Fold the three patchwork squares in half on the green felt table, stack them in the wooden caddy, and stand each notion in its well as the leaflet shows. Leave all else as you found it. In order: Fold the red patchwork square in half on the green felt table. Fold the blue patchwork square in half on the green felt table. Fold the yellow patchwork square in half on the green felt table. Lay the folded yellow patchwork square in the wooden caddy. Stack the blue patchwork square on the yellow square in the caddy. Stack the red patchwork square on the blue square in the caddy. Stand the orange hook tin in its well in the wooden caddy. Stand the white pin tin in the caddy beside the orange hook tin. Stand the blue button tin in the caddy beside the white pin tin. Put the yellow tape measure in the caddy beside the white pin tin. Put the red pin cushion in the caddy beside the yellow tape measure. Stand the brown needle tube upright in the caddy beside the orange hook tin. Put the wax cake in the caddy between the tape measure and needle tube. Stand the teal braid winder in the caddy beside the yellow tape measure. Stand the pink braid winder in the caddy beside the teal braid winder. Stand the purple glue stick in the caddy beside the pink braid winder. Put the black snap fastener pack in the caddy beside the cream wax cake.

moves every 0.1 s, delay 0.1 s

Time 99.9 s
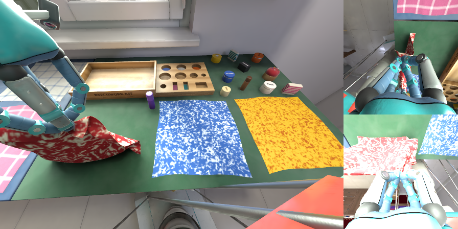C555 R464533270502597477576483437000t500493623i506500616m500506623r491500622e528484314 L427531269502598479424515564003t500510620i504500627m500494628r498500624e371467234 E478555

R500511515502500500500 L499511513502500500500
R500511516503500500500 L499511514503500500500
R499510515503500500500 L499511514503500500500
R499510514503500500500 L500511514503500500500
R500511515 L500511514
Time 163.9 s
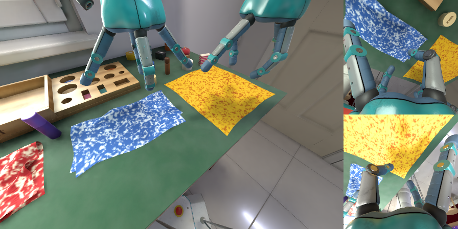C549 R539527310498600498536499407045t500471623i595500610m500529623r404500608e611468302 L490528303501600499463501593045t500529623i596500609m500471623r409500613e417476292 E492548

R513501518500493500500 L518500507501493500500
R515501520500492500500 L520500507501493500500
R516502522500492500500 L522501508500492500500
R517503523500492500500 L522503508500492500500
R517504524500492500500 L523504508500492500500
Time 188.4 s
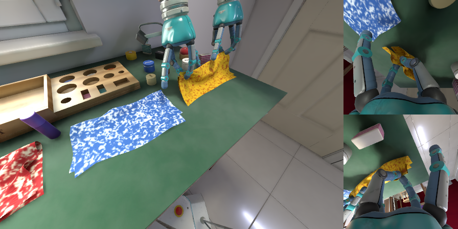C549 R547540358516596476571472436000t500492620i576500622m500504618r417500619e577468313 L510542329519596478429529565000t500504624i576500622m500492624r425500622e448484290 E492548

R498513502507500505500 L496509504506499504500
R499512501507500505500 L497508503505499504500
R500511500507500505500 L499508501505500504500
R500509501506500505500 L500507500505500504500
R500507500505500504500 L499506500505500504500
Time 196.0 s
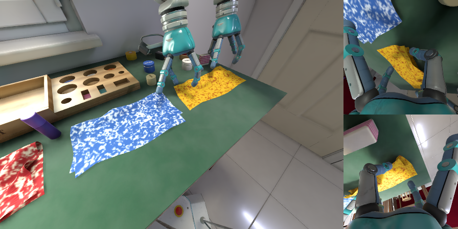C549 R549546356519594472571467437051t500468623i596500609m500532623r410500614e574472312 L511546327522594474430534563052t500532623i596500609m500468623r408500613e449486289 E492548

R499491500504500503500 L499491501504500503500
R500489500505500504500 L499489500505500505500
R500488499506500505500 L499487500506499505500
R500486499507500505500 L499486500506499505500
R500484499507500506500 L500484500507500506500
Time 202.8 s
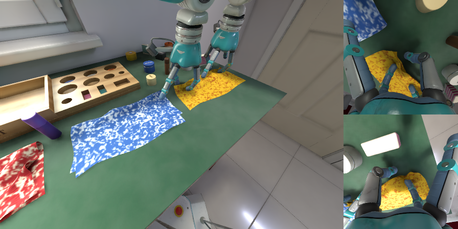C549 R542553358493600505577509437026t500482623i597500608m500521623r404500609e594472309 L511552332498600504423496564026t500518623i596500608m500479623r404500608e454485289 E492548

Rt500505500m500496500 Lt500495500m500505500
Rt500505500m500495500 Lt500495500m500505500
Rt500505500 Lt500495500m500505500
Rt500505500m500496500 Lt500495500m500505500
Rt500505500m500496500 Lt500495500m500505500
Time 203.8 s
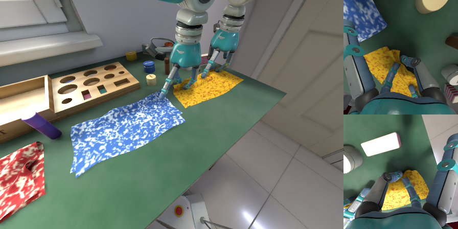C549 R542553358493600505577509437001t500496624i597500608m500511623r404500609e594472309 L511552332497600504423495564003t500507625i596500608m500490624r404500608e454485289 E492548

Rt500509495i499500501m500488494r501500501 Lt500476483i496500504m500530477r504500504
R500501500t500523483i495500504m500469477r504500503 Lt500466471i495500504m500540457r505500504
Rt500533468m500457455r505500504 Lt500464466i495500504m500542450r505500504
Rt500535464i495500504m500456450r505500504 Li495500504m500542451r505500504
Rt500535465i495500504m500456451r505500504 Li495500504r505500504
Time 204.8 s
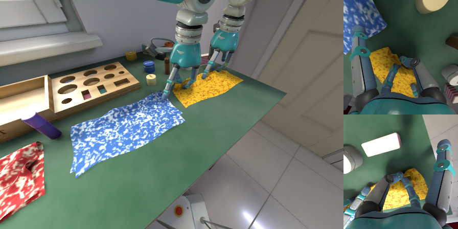C549 R542553358492600505577509437000t500498624i586500616m500509623r414500616e594472309 L511552332497600504423495564000t500505624i585500617m500493623r415500617e454485289 E492548

Rt500534466i494500503r506500503 Li499500501m500542452r505500503
Ri494500503 Li499500500
R501500500i495500503r505500503 Li499500501
Rr505500502 Li501500499r502500501
Rm500458453
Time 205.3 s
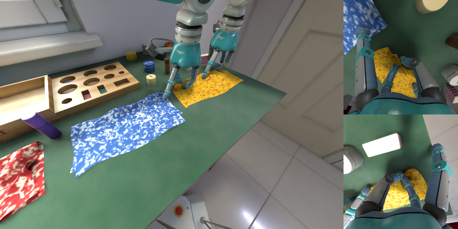C549 R542554358492600505577509437000t500498624i578500621m500508623r421500620e594473309 L511552332498600504423495564000t500505624i582500620m500492623r420500620e454485289 E492548

hold
Lr501500500
hold
Lr502500501
Lr503500501
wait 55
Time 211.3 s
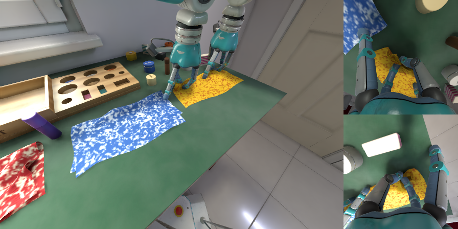C549 R542554358492600505577509437000t500498624i576500622m500508623r425500621e594473309 L511552332497600504423495564000t500505624i581500620m500492623r425500622e454485289 E492548

hold
R501497499 L500498499
R501494499 L501495499
R501490499 L501491499
R501488498 L501488498
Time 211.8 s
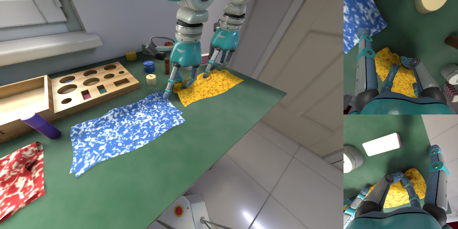C549 R542552358493600505577509437000t500498624i576500622m500508623r425500621e594472309 L511551332497600504423495564000t500505624i581500620m500492623r425500622e453484289 E492548

R501486498 L501487498
R500486497 L501486499
R500486497 L501486499
R501486498 L501486498
R501486498 L502487498
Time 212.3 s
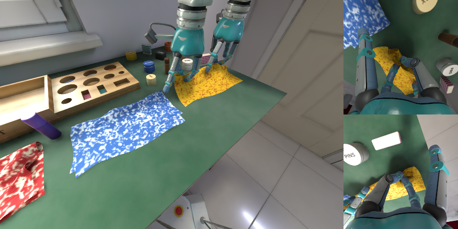C549 R542546357493600505577509437000t500498624i576500622m500508623r425500622e597468308 L511545331497600504423495564000t500505624i581500620m500492623r425500622e452481290 E492548

R501487497 L502488499
R500489498 L501490499
R500492499 L500492499
R500495499 L500495499
L500497499
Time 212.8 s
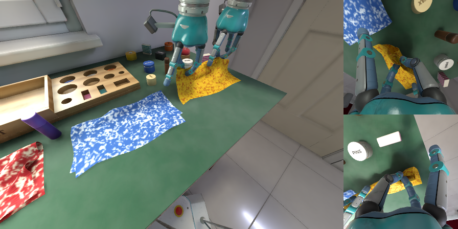C549 R543541357493600505577509437000t500498624i576500622m500508623r425500622e598465308 L512540331497600504423495564000t500505624i581500620m500492623r425500622e452478291 E492548

hold
hold
hold
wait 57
R501495499 L500495499
R501491498 L501491498
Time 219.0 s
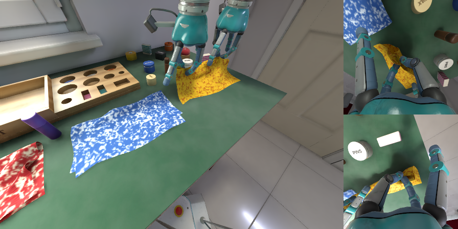C549 R543541356493600505577509437000t500498624i576500622m500508623r425500622e598465308 L512540331497600504423495564000t500505624i583500619m500492623r425500622e452478291 E492548

R500488498 L501488498
R500487497 L500487498
R500485497 L500485498
R500483497 L500484498
R500483497 L500483498
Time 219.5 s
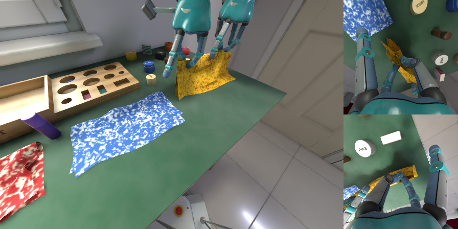C549 R543534356492600506577509437000t500498624i576500622m500508623r425500622e600462307 L512533331497600504423495564000t500505624i583500619m500492623r425500622e451475292 E492548

R499483497 L499483499
R498482498 L498483499
R498483498 L497483499
R498484498 L497484499
R498486498 L497487499
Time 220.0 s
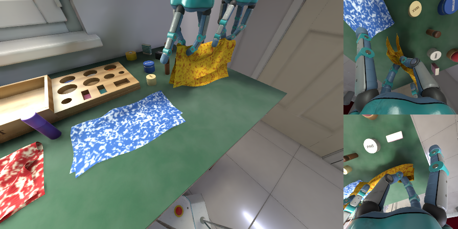C549 R542526355493600506577509437000t500498624i576500622m500508622r425500622e601457307 L511525330497600504423495564000t500505624i583500619m500492623r425500622e449471293 E492548

R498489498 L497489500
R498491499 L497491500
R499494499 L498494499
hold
R500498499
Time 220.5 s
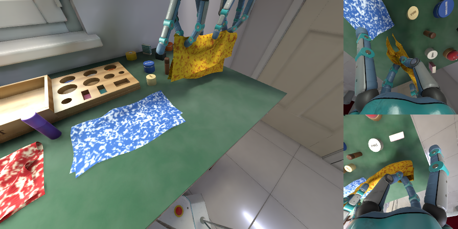C549 R541522355493600505577509437000t500498624i576500622m500508622r425500622e600455307 L509521331497600504423495564000t500505624i583500619m500492623r425500622e447468293 E492548

hold
hold
hold
hold
hold
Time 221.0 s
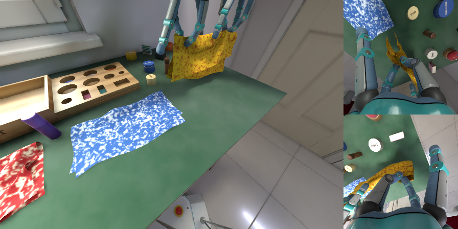C549 R541521355493600505577509437000t500498624i576500622m500508622r425500622e600455307 L509521331497600504423495564000t500505624i583500619m500492623r425500622e447468293 E492548

hold
hold
hold
hold
hold
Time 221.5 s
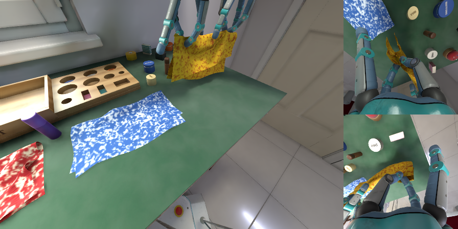C549 R541521355493600505577509437000t500498624i576500622m500508622r425500622e600455307 L509521331497600504423495564000t500505624i583500619m500492623r425500622e447468293 E492548

hold
hold
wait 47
R502499496 L502499497
R504499492 L504500494
R507499488 L506500491
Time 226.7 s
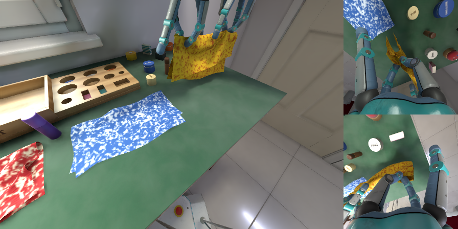C549 R542521354493600505577509437000t500498624i576500622m500508622r425500622e601455306 L510521330497600504423495564000t500505624i583500619m500492623r425500622e447468293 E492548

R510498484 L508501488
R512499481 L510502486
R513499479 L511502484
R514500476 L512502482
R516500475 L512502481
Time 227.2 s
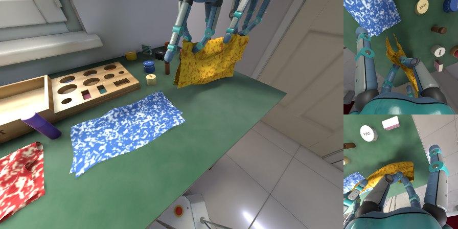C549 R547522345493600506577509437000t500498624i576500622m500508622r425500622e609453302 L514522324497600504423495564000t500505624i583500619m500492623r425500622e449469293 E492548

R517500475 L513503481
R516500476 L513503482
R515500477 L513503482
R515501478e515494486 L511503484
R514501480 L510503485
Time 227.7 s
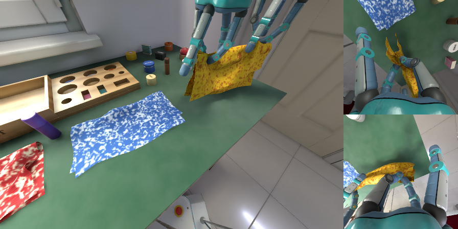C549 R555522332493600506577509437000t500498624i576500622m500508622r425500622e620452294 L521524314497600504423495564000t500505624i583500619m500492623r425500622e453471292 E492548

R511500484 L509502487
R508500488 L507500491
R506500492 L504500494
R502502498 L501502498
R498503503499500500500 L498503502
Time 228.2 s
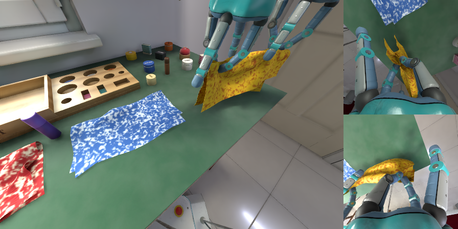C549 R561523325493600506577509437000t500498624i576500622m500508622r425500622e626450288 L525526309497600504423495564000t500505624i583500619m500492623r425500622e456472291 E492548

R495504506 L496504504
R495505507 L496505505
R495506507 L496506505
R495506507 L496506505
R494507509 L496506506
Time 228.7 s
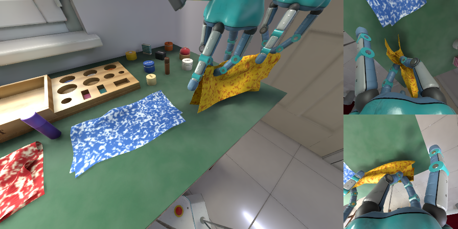C549 R559526328493600505577509437000t500498624i576500622m500508622r425500622e623452291 L524529311497600504423495564000t500505624i583500619m500492623r425500622e455473291 E492548

R494508509 L496507506
R494509509 L495507506
R494509510500500499500 L495508507
R494509510 L495509507
R494510510 L495509507
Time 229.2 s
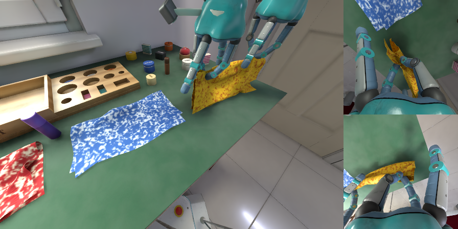C549 R556531333493600504577508437000t500498624i576500622m500508622r425500622e618456296 L521534315497600504423495564000t500505624i583500619m500492623r425500622e453476291 E492548

R494511509 L495508507
R494511509 L495508507
R494511510 L495509508500500501500
R494511511 L495509508
R494510511500500500500 L495509507
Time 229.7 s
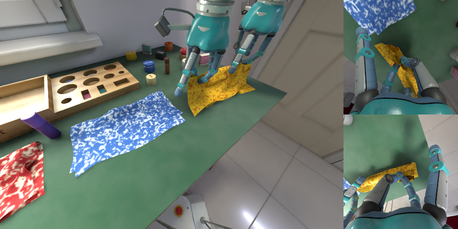C549 R552538339494600504577508437000t500498624i576500622m500508622r425500622e613460300 L518539319497600504423495563000t500505624i583500619m500492623r425500622e453478291 E492548

R493510510 L494509507
R493510510 L494508507
R493510510500500499500 L494508507
R493508510 L494508508
R493507510 L494507508
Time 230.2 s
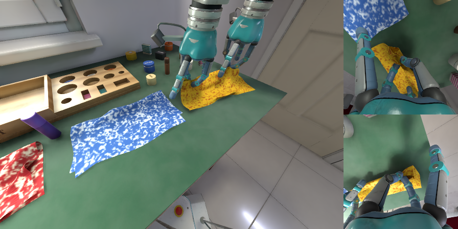C549 R549545345494600503577507437000t500498624i576500622m500508622r425500622e607465304 L515545324496600504423495564000t500505624i583500619m500492623r425500622e452481290 E492548

R493507510 L495506507
R492506509 L495505507
R492505509500500500500 L494504507
R493504508 L494504506
R494503508 L494503506
